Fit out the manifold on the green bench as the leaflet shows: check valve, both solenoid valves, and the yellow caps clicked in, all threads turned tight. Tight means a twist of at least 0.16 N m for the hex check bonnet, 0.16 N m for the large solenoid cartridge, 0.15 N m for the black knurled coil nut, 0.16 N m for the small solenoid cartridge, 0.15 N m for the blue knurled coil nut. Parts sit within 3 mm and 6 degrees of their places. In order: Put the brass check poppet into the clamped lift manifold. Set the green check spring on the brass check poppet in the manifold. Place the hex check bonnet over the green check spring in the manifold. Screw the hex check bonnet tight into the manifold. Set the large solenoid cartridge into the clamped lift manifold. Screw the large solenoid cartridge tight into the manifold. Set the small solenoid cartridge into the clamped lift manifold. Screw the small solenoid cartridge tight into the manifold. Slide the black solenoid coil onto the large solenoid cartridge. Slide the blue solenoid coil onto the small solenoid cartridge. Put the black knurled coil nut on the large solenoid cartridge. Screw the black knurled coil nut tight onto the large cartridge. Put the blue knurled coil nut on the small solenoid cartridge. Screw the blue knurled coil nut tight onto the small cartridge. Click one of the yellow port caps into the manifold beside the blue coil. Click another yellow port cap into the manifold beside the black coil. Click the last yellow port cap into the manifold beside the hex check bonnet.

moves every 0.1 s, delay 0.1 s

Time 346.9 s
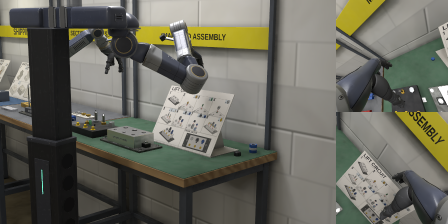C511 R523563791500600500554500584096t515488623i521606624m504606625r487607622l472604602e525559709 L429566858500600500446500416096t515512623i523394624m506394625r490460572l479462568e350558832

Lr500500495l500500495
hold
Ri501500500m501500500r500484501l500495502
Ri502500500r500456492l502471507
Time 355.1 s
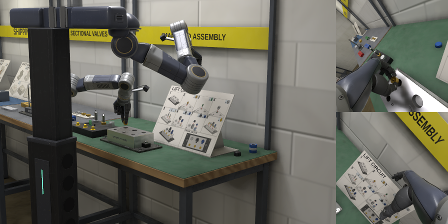C511 R524564791500600500554500584096t515488623i524605624m506606625r490540566l479539560e525559709 L447624823500600501528501404014t515467624i524438625m506438625r490458556l478458551e380580818

hold
hold
hold
hold
hold
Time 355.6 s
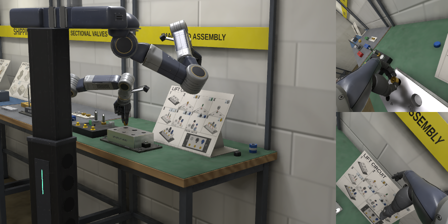C511 R524564791500600500554500584096t515488623i524605624m506606625r490540566l479539560e525559709 L447624823500600500528500404014t515467624i524438625m506438625r490458556l478458551e380580818

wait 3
L499499499501501501500
L498500498501501502500
L498503498501500501500
L498506499
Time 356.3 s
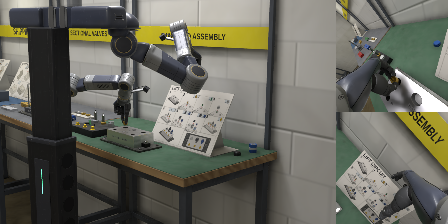C511 R524564791500600500554500584096t515488623i524605624m506606625r490540566l479539560e525559709 L447625822498600501527502404014t515467624i524438625m506438625r490458556l478458551e381579818

L499508500
L499509500
L498507499
L498504499
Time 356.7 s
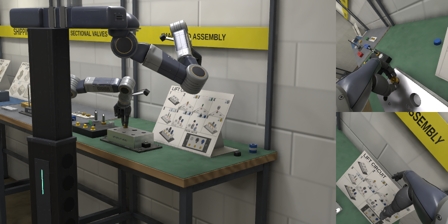C511 R524563791500600500554500584096t515488623i524605624m506606625r490540566l479539560e525559709 L447628822498600502527502404014t515467624i524438625m506438625r490458556l478458551e380581817

hold
L499500500
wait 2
Lt501489497i499506499m500506498r500499500
Lt500496499i500502499m500502499
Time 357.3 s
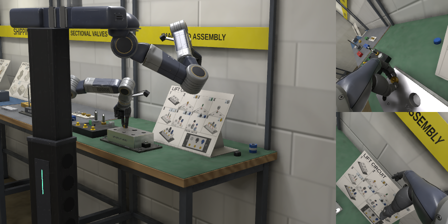C511 R524564791500600500554500584096t515488623i524605624m506606625r490540566l479539560e525559709 L447629822499600502527502404014t515467624i524438625m506438625r490458556l478458551e380581816

Lt500501500i500499500m500499500r500501500
Lt500502500i500498500m500498500r500501500
Lt500503500i500497500m500497500
Lt500504500i500496500m500496500
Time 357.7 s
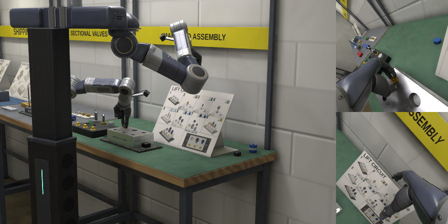C511 R524564791500600500554500584096t515488623i524605624m506606625r490540566l479539560e525559709 L447629822499600502527502404018t515470624i524436625m507436625r490458556l478458551e380581816

Lt500504500m500496500r500501502l500501501
Lt500503500m500497500r500503503l501503503
Lt500502500i499498500r500501506l500502505
Lt500502500l500501503
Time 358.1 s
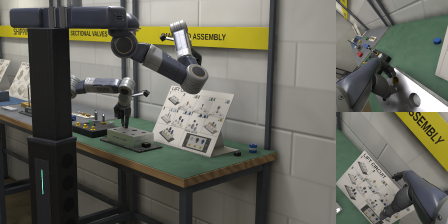C511 R524564791500600500554500584096t515488623i524605624m506606625r490540566l479539560e525559709 L447629822499600502527502404026t515474624i524433625m507432625r490460559l479460553e380581816

L499499499m500499500r500500503l500500502
L499493499r500500502l500500502
L497487501i500499500r500500504l501500504
L490483508500502500500t500495500i500501500m500502500r500500503
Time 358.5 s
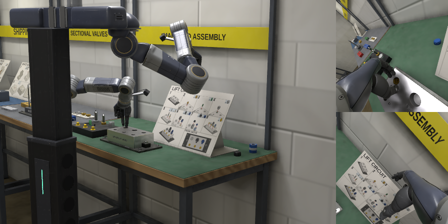C511 R524564791500600500554500584096t515488623i524605624m506606625r490540566l479539560e525559709 L447627822498600502527502404029t515475624i524431625m507431625r490460563l478461556e380581816

L480482517500503500500t500498500i500502500e478492512
L469488527500505500500t500496500e462491513
L461496535499507500500t500501500e448490509
L457499539499508500500e442488505
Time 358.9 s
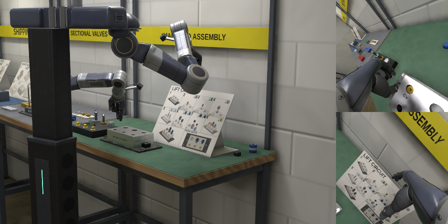C511 R524564791499600500554500584096t515488623i524605624m506606625r490540566l479539560e525559709 L437622831499600501521502402024t515472624i524433625m507433625r490460566l479461559e370578821

L456499539500508500500e443485501
L457500538500508500500e445483498
L458500538499507499500e448481494
L458500539499507499500e452479491
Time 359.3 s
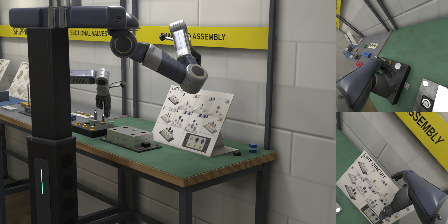C511 R523564791500600500554500584096t515488623i524605624m506606625r490540566l479539560e525559708 L419622849499600501509501400025t515473624i524433625m507433625r490460566l479461559e345572821

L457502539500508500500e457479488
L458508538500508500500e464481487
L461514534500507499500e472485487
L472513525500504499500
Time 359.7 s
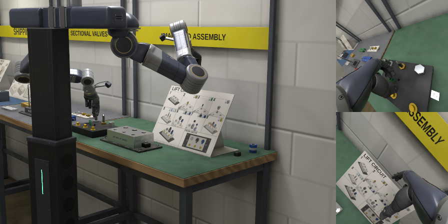C511 R523563791500600500554500584096t515488623i524605624m506606625r490540566l479539560e525559709 L400624865499600499497499400025t515473624i524433625m507433625r490460566l479461559e326563816

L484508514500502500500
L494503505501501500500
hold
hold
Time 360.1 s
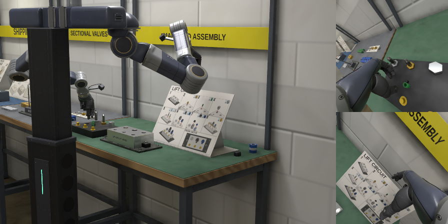C511 R523563792500600500554500584096t515488623i524605624m506606625r490540566l479539560e525559709 L394628871500600500494500400025t515473624i524433625m507433625r490460566l479461559e321560813

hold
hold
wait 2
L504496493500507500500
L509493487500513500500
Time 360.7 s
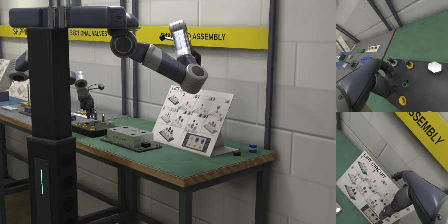C511 R523563791500600500554500584096t515488623i524605624m506606625r490540566l479539560e525559709 L394628871500600500494500400025t515473624i524433625m507433625r490460566l479461559e321561813

L510498485500515500500
L509504487500514500500
L505504492500509500500
L502501496e500496503
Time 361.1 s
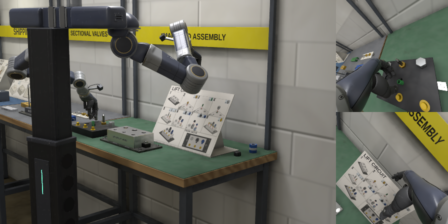C511 R523563791500600500554500584096t515488623i524605624m506606625r490540566l479539560e525559709 L398627866500600500474500404025t515473624i524433625m507433625r490460566l479461559e319558812

hold
L500500499
hold
hold
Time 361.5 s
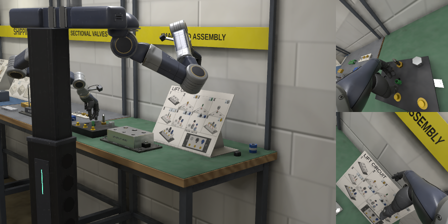C511 R523563791500600500554500584096t515488623i524605624m506606625r490540566l479539560e525559709 L399628865500600500471500404025t515473624i524433625m507433625r490460566l479461559e319557813

hold
L499501499
L500504500
L500510500
L500513499t500497500i500503500m500503500
L500511499t500496500i500504500m500504500
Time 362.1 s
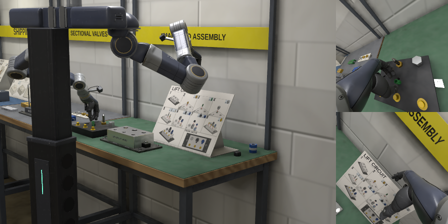C511 R523563791500600500554500584096t515488623i524605624m506606625r490540566l479539560e525559709 L399630865500600500471500404025t515473624i524433625m507433625r490460566l479461559e320558813

L499506499m500504500
Lt500497500i500504500m500504500
L499500499t500497500i500504500m500504500
Lt500497500i500504500m500504500
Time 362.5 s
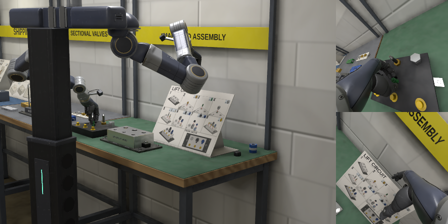C511 R523563791500600500554500584096t515488623i524605624m506606625r490540566l479539560e525559709 L399634865500600500471500404017t515469624i524437625m507438625r490460566l479461559e320561812

Lt500497500i500504500m500504500
Lt500497500i500504500m500504500
Lt500499500i500505500m500505500
L500498499t500501500i500499500m500502500
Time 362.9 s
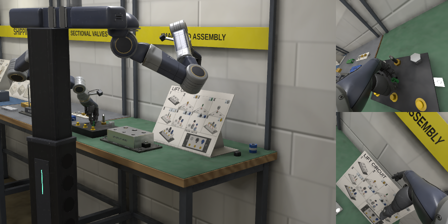C511 R523563791500600500554500584096t515488623i524605624m506606625r490540566l479539560e525559709 L399634865500600500471500404010t515467624i524441625m507442625r490460566l479461559e320561812

L500491499t500496499i499501499
L501482497t501490497i499503498m499501498r500499498l500500498
L508472491r500500497e499489507
L518466482t500494498i500503499l500500497e505490512
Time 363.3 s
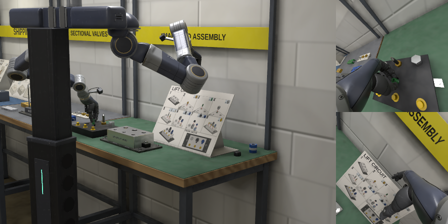C511 R523563792500600500554500584096t515488623i524605624m506606625r490540566l479539560e525559709 L399630865500600500471500404008t515466624i523442625m506444625r490460565l479461559e320559812

L531476471500499500500t500495499i499504499m500503499r500500497e517503514
L541490462t500494498r500500497l501499498e530517515
L546497458500498500500t500492498i499505499m500504499r500500497l501499498e539524516
L546499458r500500497l501499498e545524515
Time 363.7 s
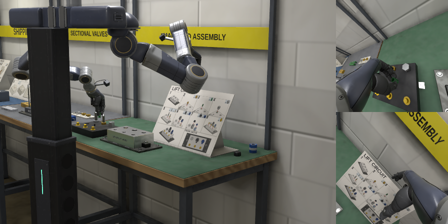C511 R523563791500600500554500584096t515488623i524605624m506606625r490540566l479539560e525559709 L412620854500600500472500404007t515465624i523443625m506444625r490460561l479460556e326560818

L546500458500499500500t500491497i499505498m500504498l500500498e550523513
L545500458500499500500i499506498m500505498r500499497l500500498e554521509
L544503458500499500500t500490497l500500498e556520504
L541506461500499500500e554518499
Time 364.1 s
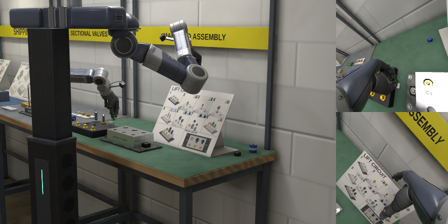C511 R524563791500600500554500584096t515488623i524605624m506606625r490540566l479539560e525559709 L433620836500600500474500403006t515464624i524443625m506444625r491460558l479460553e347570823

L530507471500499500500e540512497
L518506482r499499499l500499499e524507497
L507503492
hold
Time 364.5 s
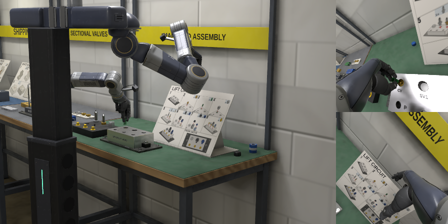C511 R524564791500600500554500584096t515488623i524605624m506606625r490540566l479539560e525559709 L447623823500600500476500403006t515464624i524443625m506444625r490459557l479459552e365576822

Lr500498499
hold
hold
hold
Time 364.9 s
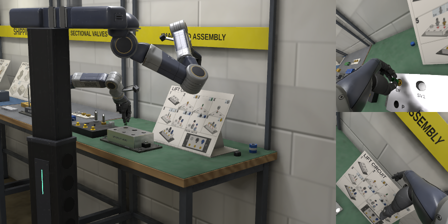C511 R523563791500600500554500584096t515488623i524605624m506606625r490540566l479539560e525559709 L447623823500600500475500403006t515464624i524443625m506444625r490457556l478459551e366576822

hold
hold
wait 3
L499500499501500498500
L498502498501500496500
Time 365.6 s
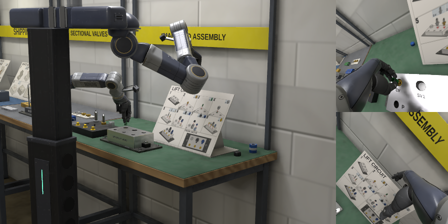C511 R524563791500600500554500584096t515488623i524605624m506606625r490540566l479539560e525559709 L447623823500600500475500403006t515464624i524443625m506444625r490457556l478459551e366576822

L498505498501500497500
L498508498
L498509499
L499508500
